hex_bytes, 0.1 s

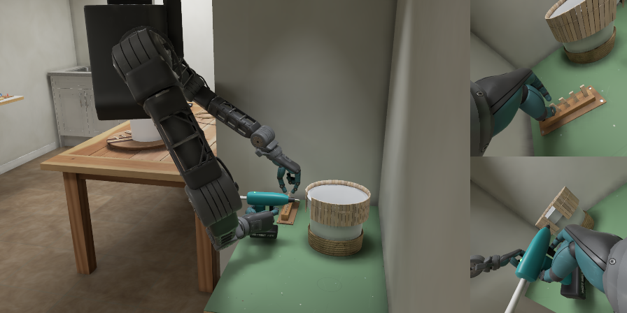R 81 610 1311, 13 7 99, 99 3 -13, 34, tips 14 15 124, 14 84 125, 6 45 63, -10 44 56. L 193 647 1548, 0 100 -2, -97 0 26, 6, tips 15 -32 123, 15 -62 125, 6 -43 74, -10 -40 66. Camera 735, 0 31 95, 100 2 0

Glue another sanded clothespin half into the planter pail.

800800800800800800CDC8008008008008008008008008008008008007F97F682F800800800FD080D7C87EB81183A7EA80080D7E18007F37EF
